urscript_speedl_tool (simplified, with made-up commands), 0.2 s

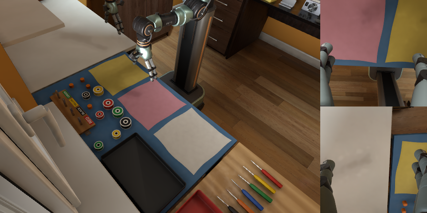R -238 689 1170, 0 100 0, 68 0 -74, 126, tips 0 -75 146, 12 74 147, -12 74 147. L -42 713 820, 0 100 0, -68 0 73, 126, tips 0 75 145, 12 -74 147, -12 -74 147. Base. Camera 837, 4 77 63, 100 -5 0

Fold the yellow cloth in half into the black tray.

right: speedl(in_tool([-0.004, -0.001, 0.069, 0.00, 0.00, 0.00]), a=5)
right: rq_move(0)
right: set_thumb([0.000, 0.000, 0.000])
right: set_index([0.000, 0.000, 0.000])
right: set_middle([0.000, 0.000, 0.000])
left: speedl(in_tool([0.002, -0.001, 0.070, 0.00, 0.00, 0.00]), a=5)
left: rq_move(0)
left: set_thumb([0.000, 0.000, 0.000])
left: set_index([0.000, 0.000, 0.000])
left: set_middle([0.000, 0.000, 0.000])
set_base([0.000, 0.000, 0.00])
